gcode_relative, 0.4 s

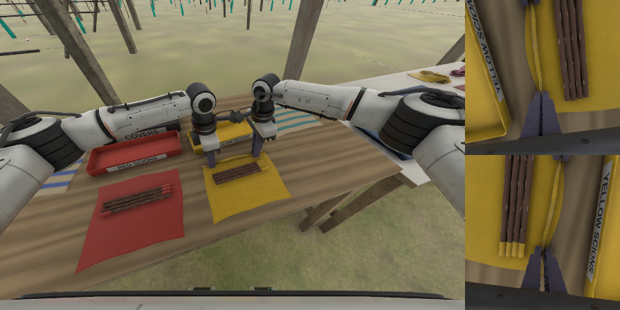R 555 -90 13, 0 0 -100, 94 33 0, 7. L 501 77 14, 1 0 -100, -94 -34 -1, 2. Base. Head 0 49. Camera 148 0 465, 66 0 -75, 0 -100 0

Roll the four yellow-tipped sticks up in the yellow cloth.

T1 G91 G1 X0.0 Y-0.8 Z0.1 A0.0 B-0.3 C0.0 S7.0
T2 G91 G1 X-0.4 Y-0.3 Z0.8 A0.0 B0.3 C0.0 S1.4
